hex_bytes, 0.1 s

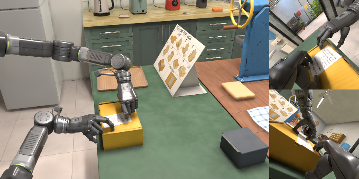R -142 630 779, 65 76 5, 75 -65 6, 78, tips 15 0 124, 23 93 125, 6 93 125, -10 40 66, -21 40 59. L -58 610 867, 2 100 -8, -21 8 97, 27, tips 16 -17 107, 16 -75 107, 6 -44 74, -10 -40 66, -22 -39 60. Base. Camera 688, -1 49 87, 100 3 0

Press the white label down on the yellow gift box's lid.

8008008008008008005688008008008008008008008008008008008008008008007FF7F67F1800800800C1F800800800800800800800800800800800800800800800800800800
